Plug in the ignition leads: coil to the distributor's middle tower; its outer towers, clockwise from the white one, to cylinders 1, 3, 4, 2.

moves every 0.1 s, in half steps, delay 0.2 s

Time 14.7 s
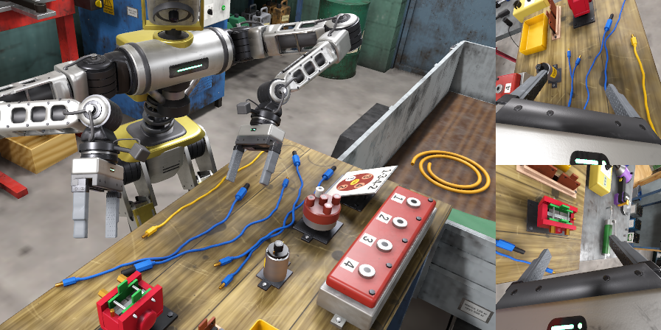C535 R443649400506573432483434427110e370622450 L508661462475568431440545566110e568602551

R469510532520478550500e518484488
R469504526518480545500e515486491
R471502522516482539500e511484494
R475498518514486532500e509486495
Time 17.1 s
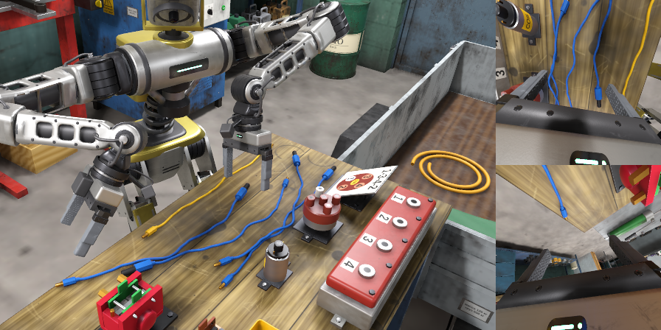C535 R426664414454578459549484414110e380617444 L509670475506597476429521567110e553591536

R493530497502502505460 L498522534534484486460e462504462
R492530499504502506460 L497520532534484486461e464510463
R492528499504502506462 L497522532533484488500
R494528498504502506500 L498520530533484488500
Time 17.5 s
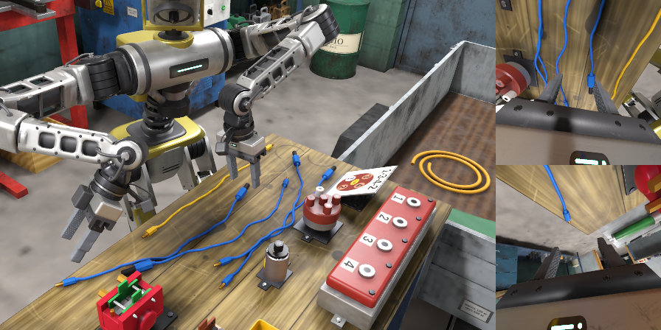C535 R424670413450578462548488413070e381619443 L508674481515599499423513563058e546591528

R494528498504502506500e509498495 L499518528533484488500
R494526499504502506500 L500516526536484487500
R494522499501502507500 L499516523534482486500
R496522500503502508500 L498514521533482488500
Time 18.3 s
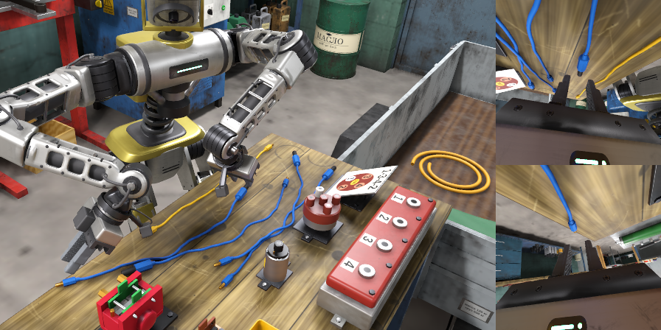C535 R422681413441574468546498411026e386620440 L508682493527580554410501544031e532604514

R500502500
L500500500500500500500
hold
R500502500 L500502500
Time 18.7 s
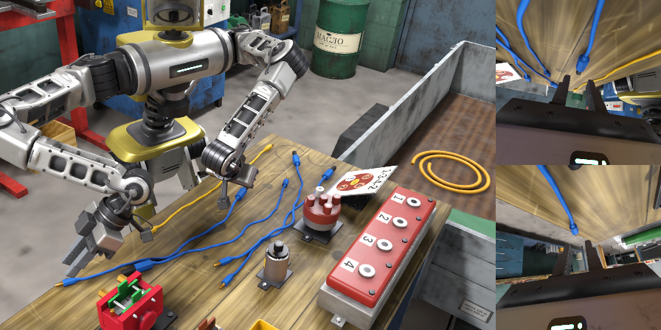C535 R422683413439573469545500411026e387620440 L508683494527573563408501539031e528608511

R497508501 L499508502
R496518500499502502500 L501518503
R496528500 L501528503499500502500
R497534501500502500500 L501536503e510532498
R497534501 L500536500e512540498
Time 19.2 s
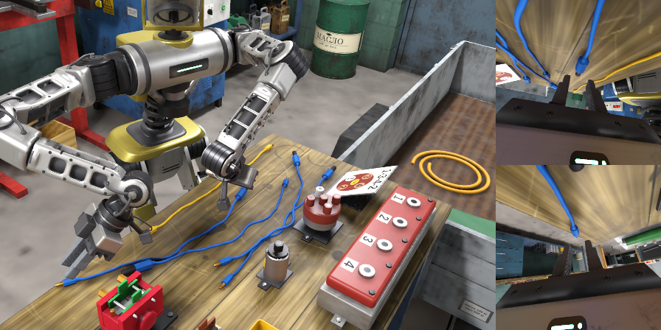C535 R421685413439573469545500411026e387621439 L508685494527573563408500539031e529609511

R500530500 L500532500
R500522500 L500520500
R500512500 L500512500
L500506500500500500500
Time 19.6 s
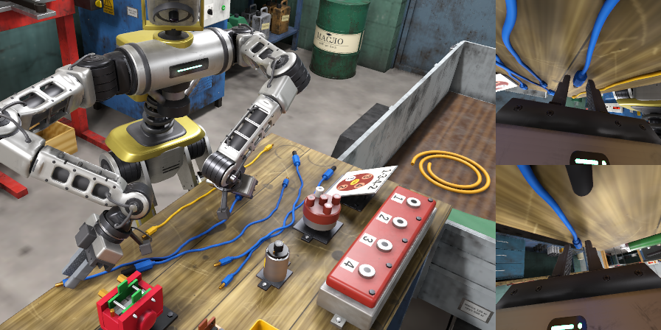C535 R420692413439573470544500410026e389623439 L508692494526573563408500539031e530616511

hold
R500506500500500500474 L500506500500500500469
hold
hold
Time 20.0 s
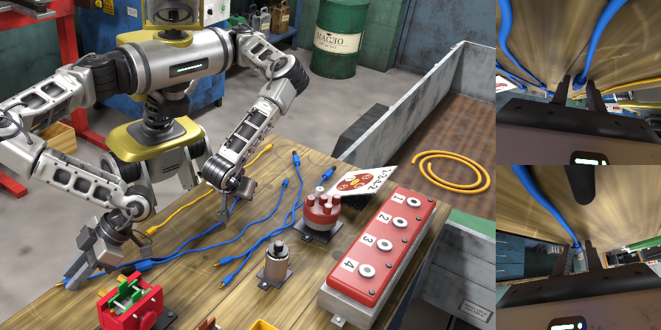C535 R421693413438573470544500410026e389623438 L508693494527573563408500539031e530617510

hold
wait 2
R501494498 L500494500
R500480500502500496500 L500480500
R500462500500504489500 L501462498491496501500
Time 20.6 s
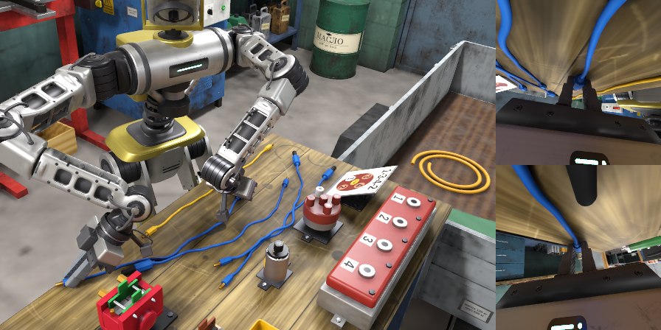C535 R421693413438572470544500410012e390623438 L508693494527573563408500539018e530617510

R504450502501508483500 L502450496481490498500
R518448503502510475500 L512448488473486497500
R534450508503512468500 L524448475468484497500e532438533
R550454510502514466500 L536450466467482497500e532440538
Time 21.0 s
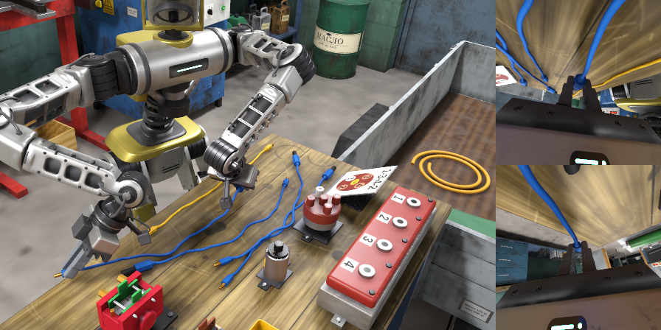C535 R421686413443577472541497409012e385621440 L508686494525577558407503536018e533611513

R562456513502514464500 L549452458465482496500e533448540
R574458514502514464500 L558454451465482496500e533458540
R582460516502514464500 L567456446465482496500e531466539
R590464519502514464500 L573458440463482495500
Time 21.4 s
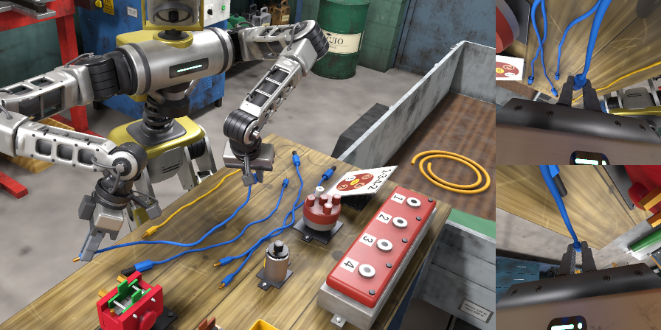C535 R433675416464591478529489405012e382619442 L517674486520590538403513520018e540599520

R596468519502514464500 L579462436463482495500
R601472519502514464500e536482487 L581466432465484496500
R605476519502514464500e540482487 L584470431465484496500
R607480520502514464500e545488487 L586472430463482495500
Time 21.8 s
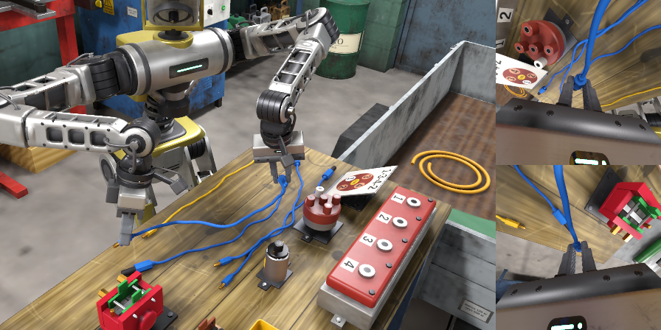C535 R452667419486597482516484403012e387616440 L532666473519597516402519503018e547593528

R611484521502512464500e545494487 L586476430463482495500
R611488519502512464500e547496487 L586484430463482495500
R609490520502514464500 L584488431463482495500
R607490520502514464500 L581492432463482495500
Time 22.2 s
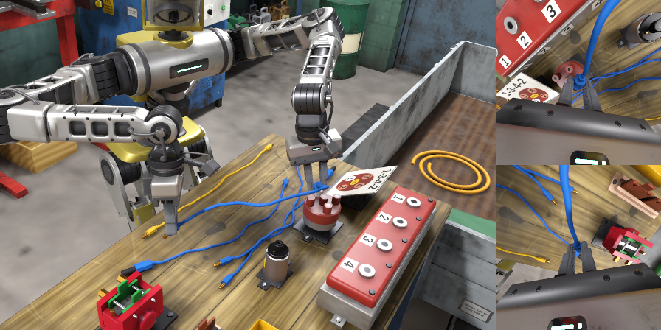C535 R472663423507598483503483402012e397613437 L548660460521598496403520487018e551593531

R607492520502514464500 L576496435465484496500e504520495
R604494516502514464500 L570500438465484496500
R598496516502514464500 L565502441463482495500
R591496515500512463500e536512496 L559504449463482495500
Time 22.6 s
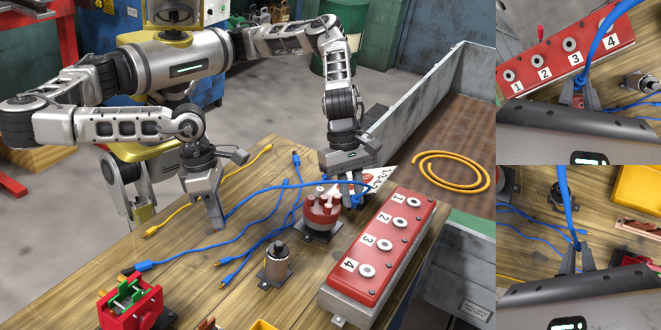C535 R498661427533593483487486402012e407614434 L567658444527592471407517467018e553597531

R585498515500512463500e529508497 L552506455463482495500
R575498513502514464500e525516498 L540506463463484495500
R563498510502514466500e520522498 L530508471465484496500
R551498507502512470500e516522498 L516508483471486496500e513512510
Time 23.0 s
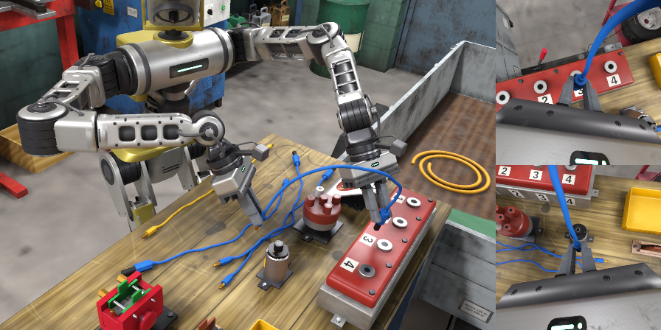C535 R518661431554581480475493404012e415616433 L580659433535581452413509452018e554602530

R539498506501508477500 L506508492477488497500
R521500502500504485500 L501506498486492498500
R506498501
L500498500500500500500
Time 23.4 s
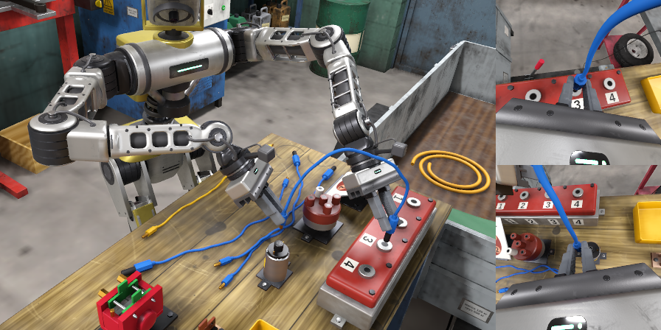C535 R527660432566571476467499406012e419620433 L583660430541570441418501443018e556604532

hold
hold
hold
hold
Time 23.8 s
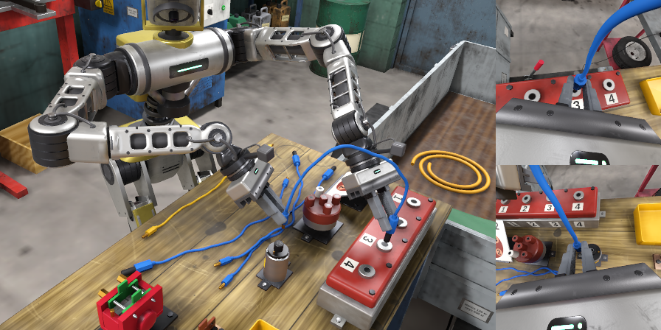C535 R528660432568569475466500406012e419621433 L583660430542568440418500443018e557604532

L499506502
L497510503498500499500e507508505
L498512504e509514504
L499512502e507514503
L500514500e504514500
L500516500
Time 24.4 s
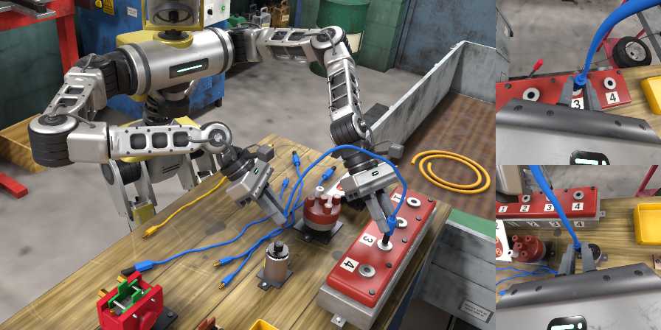C535 R528660432568569475466500406012e419621433 L582662430542568440418500443018e558606533

L500514500
L500514500502500501500
hold
hold
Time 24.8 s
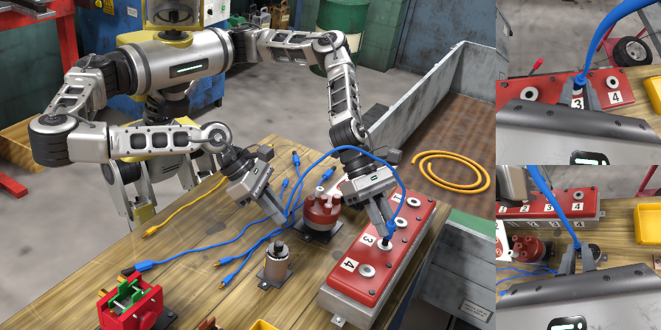C535 R528660432568569475466500406012e419621433 L583665430542568440418500443018e558608533

hold
L499516502
L499526502
L499538502504500502500
L497546503
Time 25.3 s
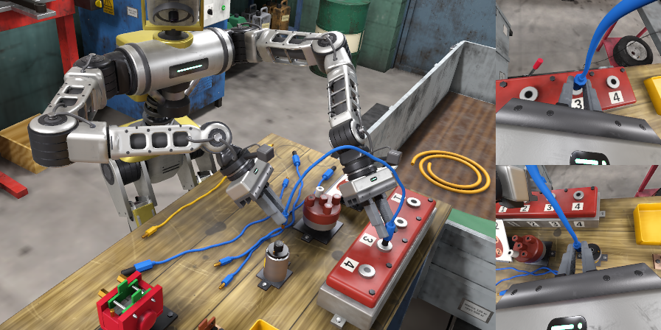C535 R528660432568569475466500406012e419621433 L583666430542567440418500443018e558608533

L496552505507500505500
L495564507512500507500
L494566508514500508500
L493566510514500508500
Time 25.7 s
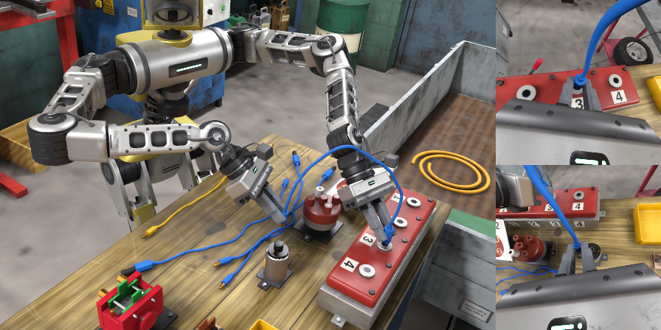C535 R527660432568569475466500406012e419621433 L582668430543566439418500442018e558611532

L493572510516500509500
L493578512e493524486
hold
L493572510
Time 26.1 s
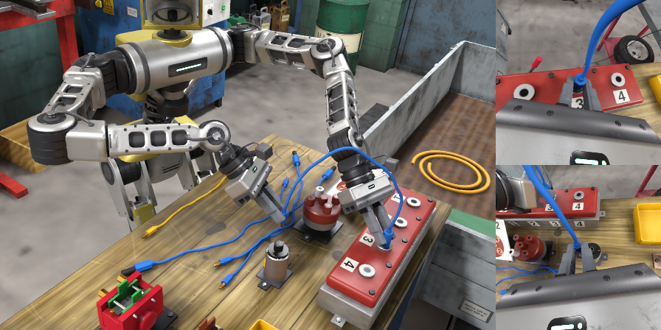C535 R527660432569568475466500406012e419621433 L583670430543567439418500442018e558612532

L495542507511500505500
L499510502504500502500
L500500500502500501500
L500498500
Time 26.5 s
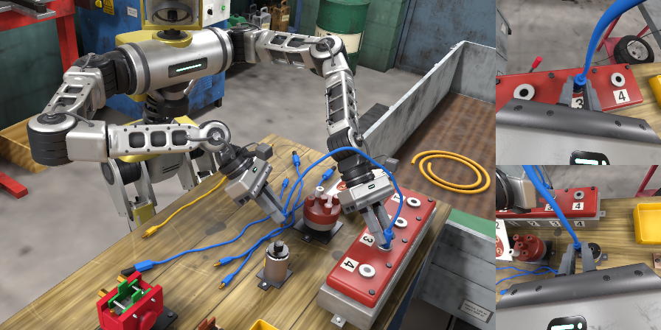C535 R527660432568569475466500406012e419621433 L583670430543567439418500442018e558611532

L499508502504500502500
L497518503506500502500
R500502500 L498514504
L499510502504500502500
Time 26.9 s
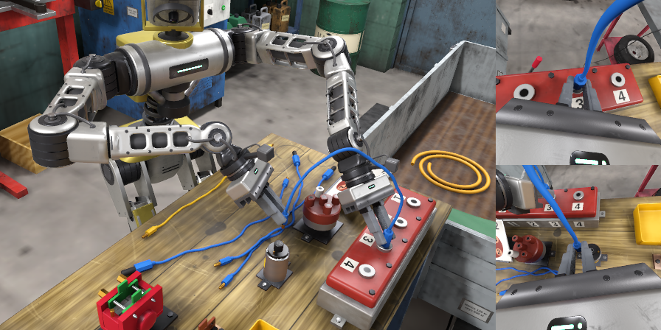C535 R528660432568569475466500406012e419621433 L583670430542567440418500442018e558611532

hold
hold
L500500500500500500500
hold
hold
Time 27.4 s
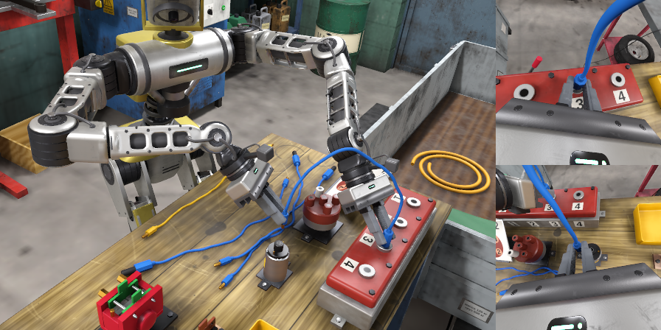C535 R528660432568569475466500406012e419621433 L583670430542567440418500442018e558611532

hold
L500502500500500500510
L500502500500500500508
hold
hold
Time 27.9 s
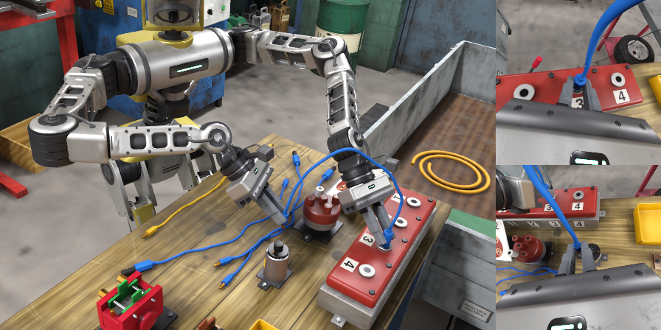C535 R528660432568569475466500406012e419621433 L583670430542567440418500443021e559611532

L500498500
R504500506 L495496507502500501500
R509500510 L488490517
R514500519 L479476528
R520500524 L475464537
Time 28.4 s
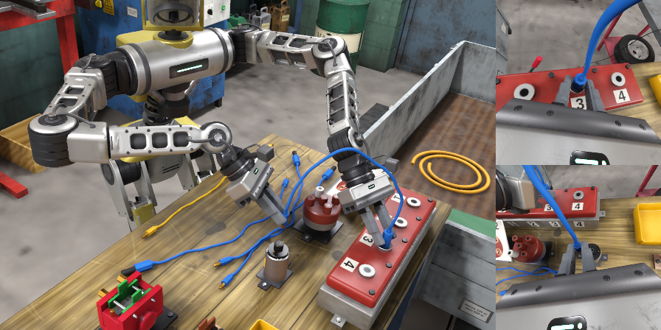C535 R528660432568569475466500406012e420621433 L582670431542568440418500443026e559611532

R524498530 L482458547
R528498531 L494462556e520460554
R532500538 L506468568e523462564
R535500541 L512472575
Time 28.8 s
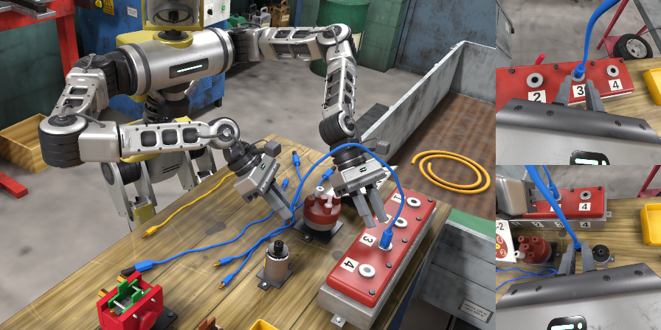C535 R531660436568569475466500406012e424621433 L578664437542568440418500443026e562604540

R537500542 L519476582
R540500543 L524480586
R541500546e552490516 L523482588
R542500549e557490520 L521482587
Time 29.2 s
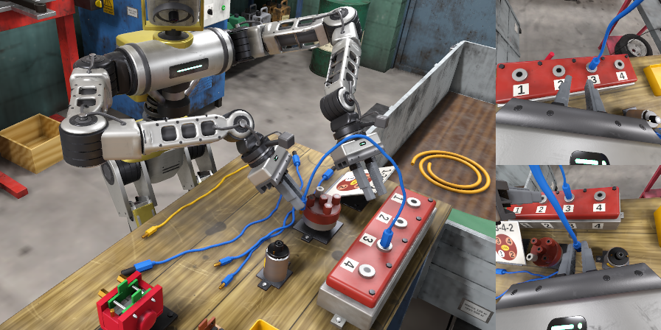C535 R538660444568569475466500406012e434621435 L579657451542568440418500443026e568598555

R544500549499500502500 L520484587e518514595
R545502547 L517486583
R547504548 L508492577
R547506548 L498494571
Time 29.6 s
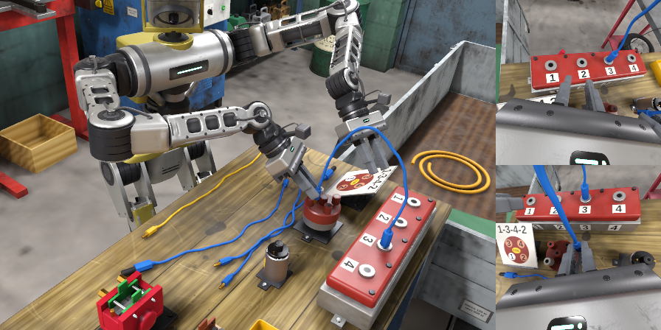C535 R548660455568569475466500406012e446619439 L585653473542568440418500443026e572598575

R546506546 L484492563
R543508542 L473494554
R529508528 L463496541
R511510509 L460496528e494500524
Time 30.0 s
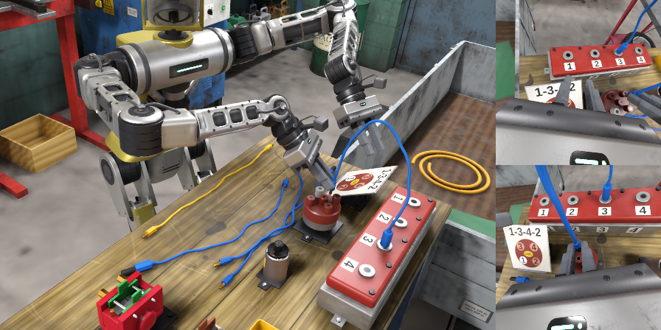C535 R559661465568569475466499406012e458620445 L585651488542568440418500443026e572602591

R500508500 L471498516e495494511
L489500506
hold
L500502500
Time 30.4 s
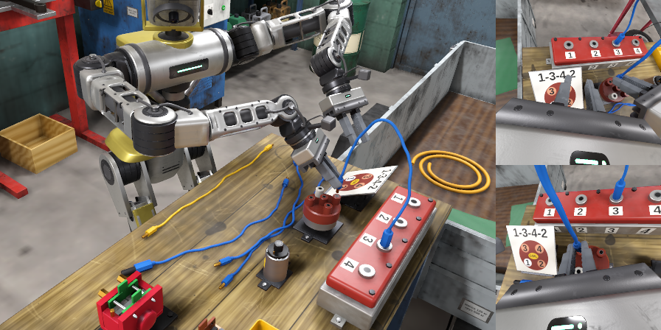C535 R562663468568569475466499406012e462622448 L577650495542568440418500443026e571603597

hold
hold
R503504499501500498500
R503510499500500496500
R503512499
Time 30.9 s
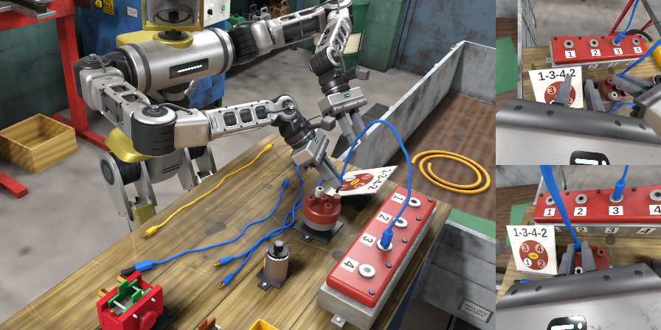C535 R562663469568569475466499406012e462622448 L577650495542568440418500442026e571603597

R500512500
R500512500
R500516500
R500514500
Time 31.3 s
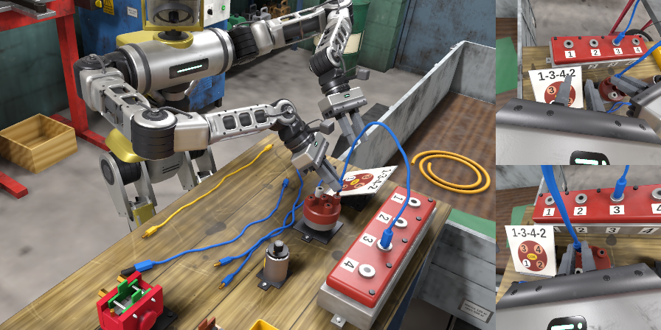C535 R563665468569568475466500406012e462624447 L577650495542568440418500442026e571603597

R500514500
R500510500
hold
hold
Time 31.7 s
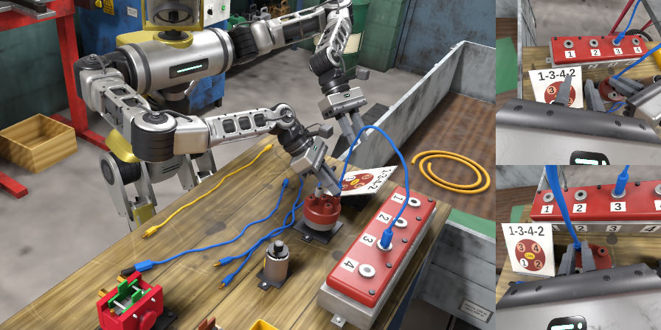C535 R563667468569568475466500406012e462625447 L577650495542568440418500442026e571603597

R500516500503500503500
R498526499502500505500
R497532501501500507500
R496538500502500510500
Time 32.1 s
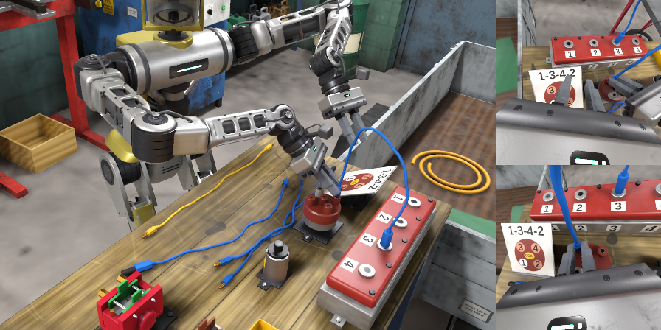C535 R563668468569568475466500406012e462626447 L577650495542568440418500442026e571603597

R493548501503500512500e505508504
R491556501505502513500
R491562501506502516500
R491566501
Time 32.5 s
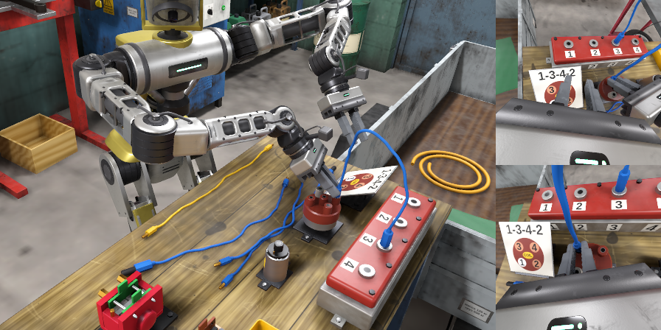C535 R563669468569568475466500406012e462626448 L577650495542568440418500442026e571603597

hold
R491562501
R496536500505500509500
R500508500501500503500
